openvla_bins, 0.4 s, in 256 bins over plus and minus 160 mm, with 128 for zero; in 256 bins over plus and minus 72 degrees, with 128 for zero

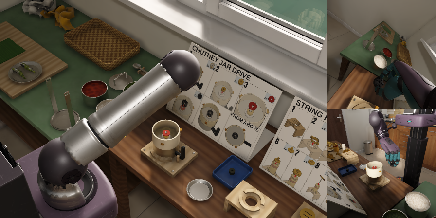R -99 14 1598, 1 71 70, -69 -51 52, 14, tips 15 27 124, 16 67 125, 7 45 63, -10 43 56, -22 42 51. Base. Camera 1313, 0 -71 -71

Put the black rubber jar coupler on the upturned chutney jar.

179 143 115 127 78 78 1 128 128 128 128 128 128 128 128 128 128 128 128 128 128 128 128 128 128
